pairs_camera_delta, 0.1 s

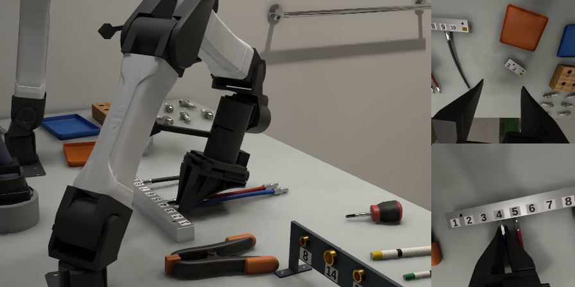R -58 103 1202, -30 95 11, -47 -25 85, 10. L -136 -119 1450, -3 95 31, -34 -30 89, 75. Camera 1278, 2 -95 -30

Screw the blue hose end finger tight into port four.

R: position x=-1 y=-1 z=+3 rotation rx=-8.7 ry=+2.1 rz=-5.5 grip=+15 | L: rotation rx=+0.0 ry=+0.0 rz=+0.0
